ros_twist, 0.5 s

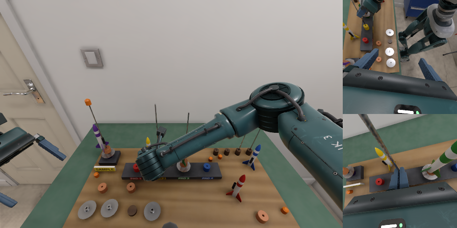R 470 45 137, 71 0 -71, 0 -100 0, 2. L 310 321 258, -19 -68 -70, -96 26 1, 110. Base. Head 0 35. Camera 117 -1 576, 82 -1 -57, -1 -100 0

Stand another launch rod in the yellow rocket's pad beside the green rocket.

right_twist: {linear: {x: 0.000, y: 0.000, z: -0.017}, angular: {x: 0.00, y: 0.00, z: 0.00}}
right_gripper: {position: 0.000}
left_twist: {linear: {x: 0.000, y: 0.000, z: 0.000}, angular: {x: 0.00, y: 0.00, z: 0.00}}
left_gripper: {position: 0.110}
cmd_vel: {linear: {x: 0.000, y: 0.000}, angular: {z: 0.000}}
head: {pan: 0.00, tilt: 0.00}
